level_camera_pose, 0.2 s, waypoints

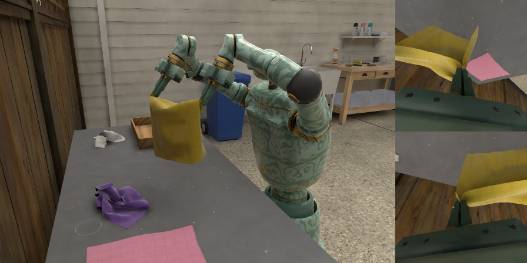R -157 212 1051, -53 80 -28, 69 22 -69, 2. L 19 217 925, -48 84 -24, 68 19 -71, 2. Base. Camera 563, 0 33 94, 100 0 0
R461553513447580472569522431002 L505554481452584476568519429002 B500500500

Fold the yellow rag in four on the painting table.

R462554518450583474572523434003 L508555487454586477569518430003
